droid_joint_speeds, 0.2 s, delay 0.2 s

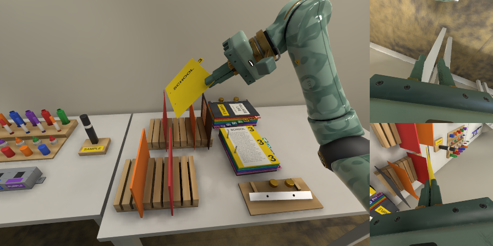R joints 73 34 -20 102 122 -118 98, 554 -171 1167, 38 66 -64, -2 70 71, 1. L joints -16 6 -13 119 38 -95 39, 294 149 662, 19 -22 -96, 8 97 -21, 28. Torso joints 288. Base. Head -12 37. Camera 171 -19 1337, 78 -17 -60, -21 -98 0

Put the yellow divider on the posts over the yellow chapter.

[-0.98, 0.11, 0.98, -0.01, 0.43, 0.17, -0.66, 1.00, 0.01, 0.00, 0.00, -0.04, -0.01, 0.04, -0.01, 0.74, 0.009, 0.000, 0.000, 0.00, 0.00, 0.00]
